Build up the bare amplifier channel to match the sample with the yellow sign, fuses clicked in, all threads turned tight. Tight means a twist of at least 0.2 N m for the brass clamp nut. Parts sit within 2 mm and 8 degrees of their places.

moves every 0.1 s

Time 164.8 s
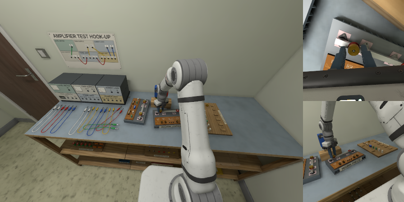C543 R514662395500600501581500559033e525541327

R500499500500474500500
R500500500500491500500
hold
hold
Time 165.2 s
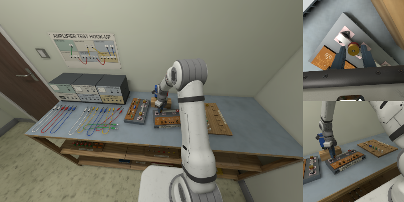C543 R514662395499600501564500577033e525541327

R500499499500501500480
hold
R500500500
hold
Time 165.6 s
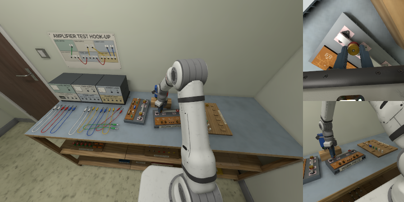C543 R514662395500600501565500576025e525541327

hold
hold
R500500500500504500500
R500500500500522500500
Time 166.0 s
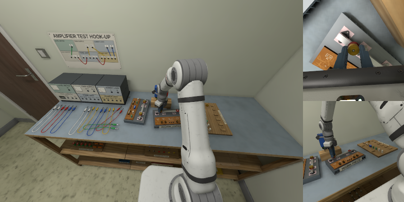C543 R514662395500600501570500572025e525541327

R500500500500540500500
R500500500500548500500
R500500500500549500500
R500500500500549500500
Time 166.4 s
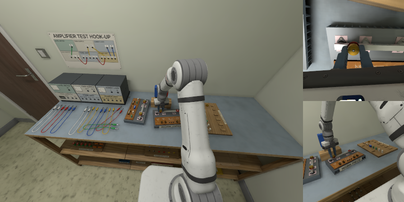C543 R514662395500600501600500508025e525541327

R500500500500549500500
R500500500500549500500
R500500500500548500500
R500500500500548500500
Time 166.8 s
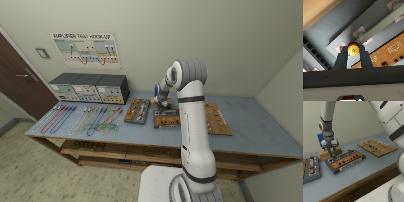C543 R514662395500600501580501439025e525541327

R500500500500544500500
R500500500500527500500
hold
hold
